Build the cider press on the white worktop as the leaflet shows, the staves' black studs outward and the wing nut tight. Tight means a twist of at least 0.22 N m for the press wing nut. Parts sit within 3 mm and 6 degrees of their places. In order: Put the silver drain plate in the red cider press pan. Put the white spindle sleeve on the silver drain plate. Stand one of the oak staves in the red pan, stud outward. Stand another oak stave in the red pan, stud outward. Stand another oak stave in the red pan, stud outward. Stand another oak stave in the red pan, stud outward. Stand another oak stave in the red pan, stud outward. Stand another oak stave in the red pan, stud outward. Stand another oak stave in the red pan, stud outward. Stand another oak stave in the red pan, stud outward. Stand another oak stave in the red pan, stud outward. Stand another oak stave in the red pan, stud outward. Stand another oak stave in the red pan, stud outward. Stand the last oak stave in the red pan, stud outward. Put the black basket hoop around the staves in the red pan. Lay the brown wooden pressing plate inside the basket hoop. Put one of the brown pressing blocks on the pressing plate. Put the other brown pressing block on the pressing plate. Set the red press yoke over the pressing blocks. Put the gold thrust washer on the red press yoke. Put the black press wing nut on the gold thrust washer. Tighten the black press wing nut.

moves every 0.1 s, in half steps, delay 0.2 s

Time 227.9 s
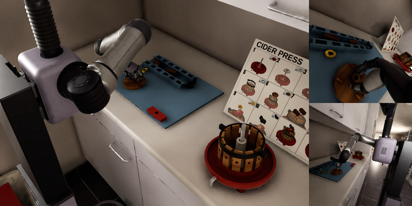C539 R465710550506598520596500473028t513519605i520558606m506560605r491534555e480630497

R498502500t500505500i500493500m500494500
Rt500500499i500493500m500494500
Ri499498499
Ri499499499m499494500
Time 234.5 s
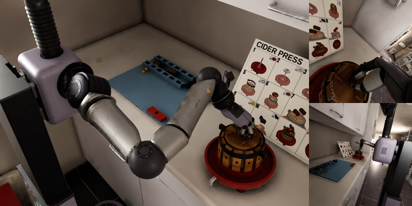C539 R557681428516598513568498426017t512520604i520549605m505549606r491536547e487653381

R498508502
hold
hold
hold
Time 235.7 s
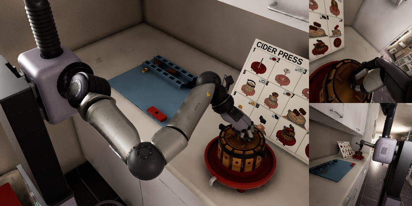C539 R557683428516598513568498426027t512516605i520555606m505555606r491536547e487653381

Rt501503500r500499505
Rr500499504
R498488502t500501500i500501500r500500503
R498468506
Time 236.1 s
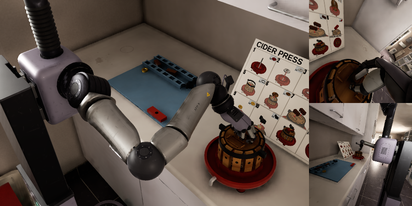C539 R557683428516598513568498426034t513516605i520562605m505562605r491534553e487653381

R494442514t500499500i500502500m500502500
R490418526
R484414542500498500500t500497500i500503500m500503500
R480428558500496500500
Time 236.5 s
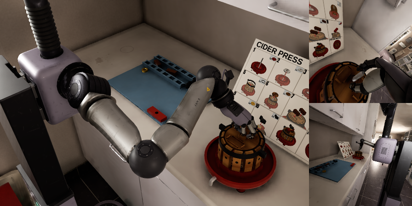C539 R556675430516598513568498426036t513516605i520563605m505564605r491534555e489651382

R472458578500496500500t500496500i500503500m500503500
R463490596502496500500
R457514610502496500500t500497500i500503500m500503500
R455526616502494500500
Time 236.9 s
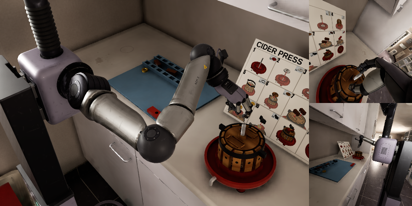C539 R552666442516598513569498428042t512512605i520566605m505567605r491534555e495640387

R455530618502494500500t500497500i500504500m500503500
R455532620502494500500
R455532620502494500500t500496500i500504500m500503500
R453532620502494500500i500502500
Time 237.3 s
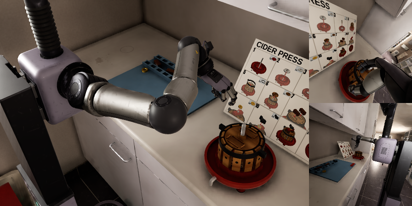C539 R544671462516598515572499430048t512509605i520570605m505570605r491534555e503627399

R453532618502494500500t500496500i500503500m500504500
R453532618502494500500m500503500
R455532618502494500500e521482622
R453532618502494500500e515494622
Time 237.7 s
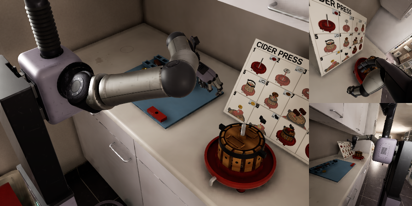C539 R536677483516597516574499432055t512506605i520573605m505573605r491534555e509617420

R453532618502494500500e507502622
R453532618502494498500e499506622
R453532618502494498500e491512622
R453532618502494500500e483518618
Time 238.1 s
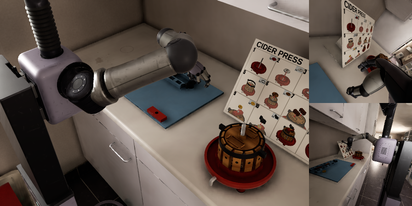C539 R529683504516597517576499435056t512505605i520573605m505574605r491534555e511616442

R453532618502494500500e475522614
R453530618502494500500e469530612
R453530618504494498500e461534608
R453532618504494498500e453540606
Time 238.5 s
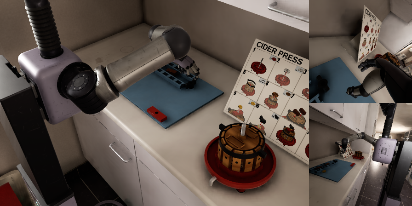C539 R521689525515597518578499437056t512505605i520573605m505574605r491534555e507620463

R453532618502492498500e445544600
R453532618502492500500
R455532614502494500500
R459534606502494500500
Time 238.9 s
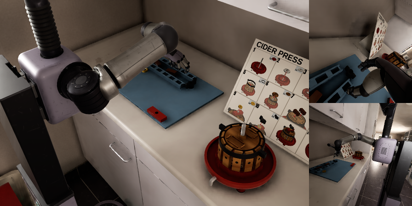C539 R513695546515597519580500441056t512505605i520573605m505574605r491534555e497628482

R465536584
R478538556502496498500
R488532528
R496520510
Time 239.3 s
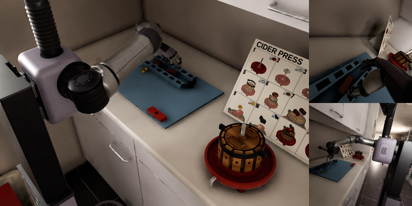C539 R507702563514597520582500443056t512505605i520573605m505574605r491534555e484637495

hold
R500500500
hold
hold
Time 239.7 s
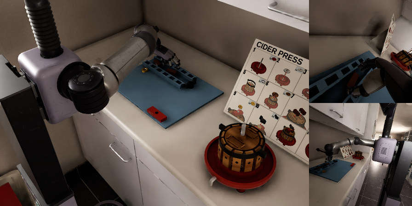C539 R506704564515597521582500443056t512505605i520573605m505574605r491534555e482639496

hold
hold
hold
R498498496
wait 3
R500514498
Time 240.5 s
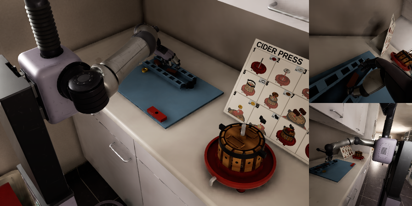C539 R506704564515597521582500443056t512505605i520573605m505574605r491534555e483639496

R498530498t500504500i500495500m500496500e500524502
R498542498t500505500i500494500m500495500
R498540500502498500500i500494500m500495500
R498528500t500504500i500495500m500495500
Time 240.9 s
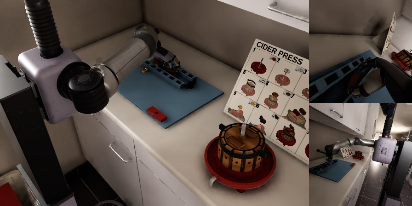C539 R506708564514597521582500443051t512507605i520570605m505571605r491534555e483642496

Rt500499500i500499500m500495500
Rt500501500m500499500
Rt500506500i499498500m500499500
Rt501511499i499496500m500498499r500500498
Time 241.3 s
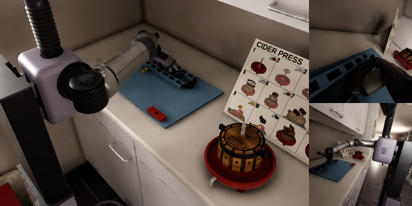C539 R506712564514597522583500444048t512507605i520568605m505567605r491534555e482644497

Rt501513499i499495500m500496499
Ri500494500m500495499r500500497
Rt500512499i500493499m500494499
Rr500500498
R500494498r500500498
R500476498r500500498
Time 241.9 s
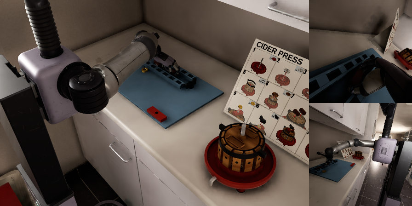C539 R506712564514597522583500444046t512509604i520568605m506568605r491534552e482644497

R502456494
R514446476498502502500r500501498
R530446450498504502500e554452458
R550450422496506504500e572448436
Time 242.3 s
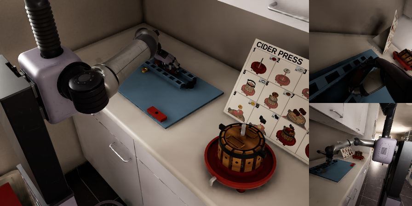C539 R508705561514597521582500443046t512509605i520567605m506568605r491534550e485640495

R563452404496506506500r500501498e583448415
R567456390496506508500
R565456386496508508500
R561458384496508508500e561456396
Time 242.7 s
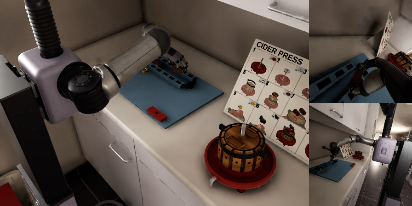C539 R517698547512597519581502441046t512509605i520567605m506568605r491535548e498630482

R559458384496508508500e551460392
R557458382496508508500e543466390
R555458380496508506500e535472386
R551458380496508506500e527476384
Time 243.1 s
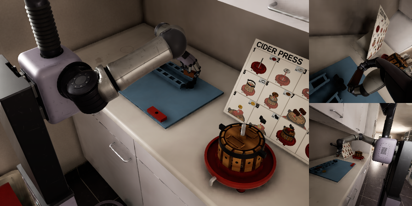C539 R528691526508598517578505437046t512509605i520567605m506568605r491536547e508623463

R547458378496508508500e519482382
R545458378496508508500e509484382
R541460378496508508500e503494382
R539458376496508508500
